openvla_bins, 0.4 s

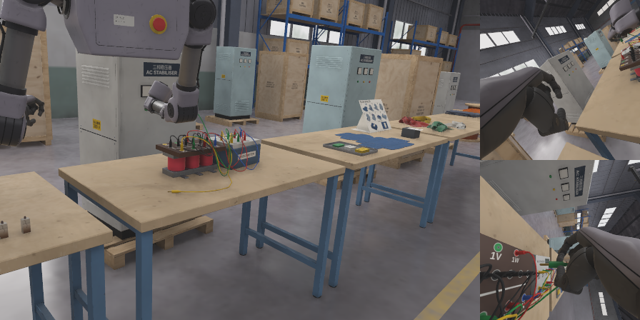R -261 -215 1812, 59 62 52, -23 -50 84, 0, tips 13 35 108, 22 54 109, 5 45 62, -12 43 56, -28 40 50. L -751 -151 1417, 6 62 78, -12 78 -61, 10, tips 15 -29 108, 22 -64 109, 5 -44 74, -11 -40 66, -27 -37 60. Base. Camera 552, 7 -96 -26

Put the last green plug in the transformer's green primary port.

109 171 167 132 131 121 1 128 128 128 128 128 128 128 128 128 128 128 128 128 128 128 128 128 128 128 128 128 26 128 128 128 128 128 128 128 128 128 128 128 128 128 128 128 128 128 128
